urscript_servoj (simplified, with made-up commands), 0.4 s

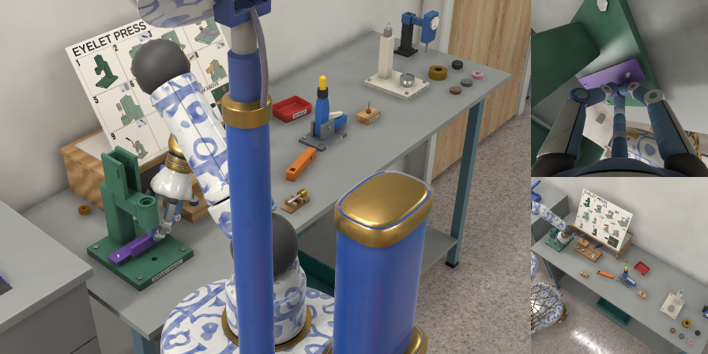R joints -1 39 -36 114 55 64 81, 440 -69 51, 3 49 -87, -87 -41 -26, 3, tips 0 -11 147, 7 3 146, -9 5 147. Torso joints 502. Base. Camera -576 682 1033, 56 -61 -56, -75 -67 -2
servoj([-0.0255, 0.6800, -0.6216, 1.9950, 0.9574, 1.1195, 1.4218])
rq_move(249)
set_thumb([0.000, -0.011, 0.147])
set_index([0.007, 0.003, 0.146])
set_middle([-0.009, 0.005, 0.147])
set_torso([0.502])
set_base([0.000, 0.000, 0.0000])

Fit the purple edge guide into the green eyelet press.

servoj([-0.0162, 0.7006, -0.6092, 1.9950, 0.9737, 1.1063, 1.4031])
rq_move(255)
set_thumb([-0.001, -0.002, 0.142])
set_index([0.004, 0.002, 0.145])
set_middle([0.001, -0.005, 0.140])
